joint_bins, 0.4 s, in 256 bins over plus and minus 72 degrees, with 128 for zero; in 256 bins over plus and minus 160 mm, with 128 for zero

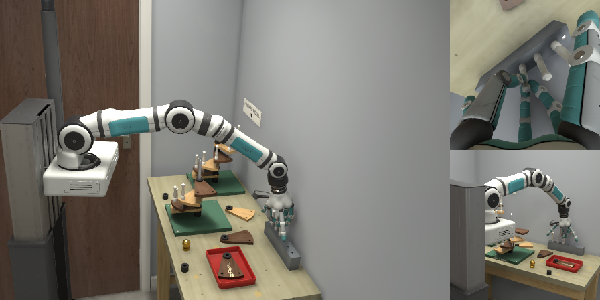R joints -1 71 51 3 47 -12, 820 21 95, 19 4 -98, 96 20 19, 6, tips 0 -10 146, 105 -34 136, 7 9 146, -6 9 147, -104 -34 137. Torso joints 799. Base. Camera 409 -1472 1017, 10 92 -38, 99 -8 7

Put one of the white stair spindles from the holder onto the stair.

128 127 128 128 128 128 0 128 123 133 125 129 130 131 132 132 125 132 133 130 129 129 128 128 128 128
